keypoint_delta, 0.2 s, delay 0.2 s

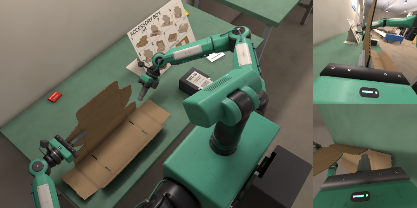R -83 1101 858, -45 71 -54, 46 70 54, 0. L -305 1000 603, 65 0 76, 76 1 -65, 3. Base. Camera 2017, 0 80 60, 100 0 0

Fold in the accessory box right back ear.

R467527484482481496479484495 L499501500496500503503500497 B500500500
